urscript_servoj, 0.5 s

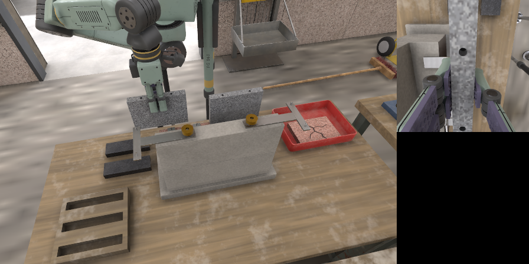R joints 69 116 -57 123 -51 100 -40, 540 20 268, 0 -1 -100, -96 -27 0, 20. Torso joints 598. Base. Camera 1032 190 711, -66 -8 -75, -8 100 -4
servoj([1.2053, 2.0178, -1.0005, 2.1458, -0.8865, 1.7491, -0.7040])
rq_move(213)
set_torso([0.598])
set_base([0.000, 0.000, 0.0000])

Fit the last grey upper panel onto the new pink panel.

servoj([1.0114, 1.9961, -1.0087, 2.1914, -0.8979, 1.7249, -0.4818])
rq_move(255)
set_torso([0.599])
set_base([0.000, 0.000, -0.0001])
